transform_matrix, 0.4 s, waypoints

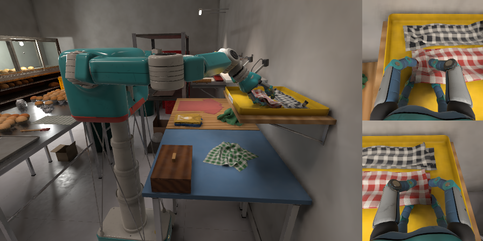R 690 -140 370, 75 1 -66, -46 -71 -53, 37, tips 0 -25 123, 25 0 123, 0 25 123, -25 0 123. L 685 73 366, 74 -12 -66, 41 -70 59, 36, tips 0 25 123, 25 0 123, 0 -25 123, -25 0 123. Base. Camera 443 -873 567, -11 92 -38, 99 11 -2
right matrix: 0.477 -0.459 0.749 0.690 -0.701 -0.714 0.009 -0.140 0.531 -0.529 -0.662 0.370; gripper: 0.037; thumb: 0.000 -0.025 0.123; index: 0.025 0.000 0.123; middle: 0.000 0.025 0.123; ring: -0.025 0.000 0.123
left matrix: 0.537 0.408 0.738 0.685 0.704 -0.699 -0.125 0.073 0.465 0.587 -0.663 0.366; gripper: 0.036; thumb: 0.000 0.025 0.123; index: 0.025 0.000 0.123; middle: 0.000 -0.025 0.123; ring: -0.025 0.000 0.123
base: 0.000 0.000 0.000

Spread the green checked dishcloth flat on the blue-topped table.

right matrix: 0.484 -0.466 0.741 0.666 -0.701 -0.714 0.009 -0.169 0.524 -0.523 -0.672 0.380; thumb: 0.000 -0.025 0.124; index: 0.026 0.000 0.123; middle: 0.000 0.026 0.123
left matrix: 0.543 0.416 0.730 0.661 0.704 -0.700 -0.124 0.098 0.459 0.581 -0.673 0.379
